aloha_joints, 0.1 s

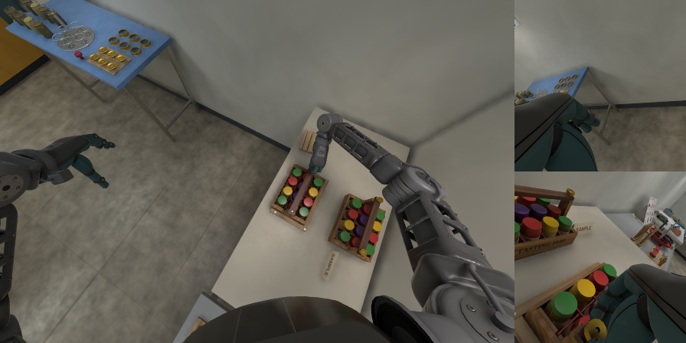R joints 45 39 -61 59 84 -101 -144, 464 -335 956, 1 1 -100, -93 36 0, 19, tips 14 29 124, 24 63 125, 6 63 124, -10 42 57. L joints 8 61 8 130 56 -89 31, 461 363 1290, 0 0 -100, -100 0 0, 96, tips 15 12 123, 21 -106 124, 4 -106 125, -13 -107 122. Torso joints 585. Base. Camera 213 -9 1722, 33 -6 -94, -18 -98 0
[0.139, 1.073, 0.146, 2.267, 0.981, -1.556, 0.535, 1.00, 0.015, 0.012, 0.123, 0.021, -0.106, 0.124, 0.004, -0.106, 0.125, -0.013, -0.107, 0.122, 0.788, 0.672, -1.067, 1.034, 1.466, -1.758, -2.514, 0.20, 0.014, 0.029, 0.124, 0.024, 0.063, 0.125, 0.006, 0.063, 0.124, -0.010, 0.042, 0.057, 0.585, 0.000, 0.000, 0.000]

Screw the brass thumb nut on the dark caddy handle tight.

[0.137, 1.073, 0.148, 2.267, 0.981, -1.556, 0.535, 1.00, 0.015, 0.012, 0.123, 0.021, -0.106, 0.124, 0.004, -0.106, 0.125, -0.013, -0.107, 0.122, 0.676, 0.750, -0.923, 1.089, 1.610, -1.592, -2.160, 0.04, 0.016, 0.046, 0.119, 0.022, 0.054, 0.123, 0.006, 0.056, 0.121, -0.010, 0.043, 0.056, 0.585, 0.000, 0.000, 0.000]
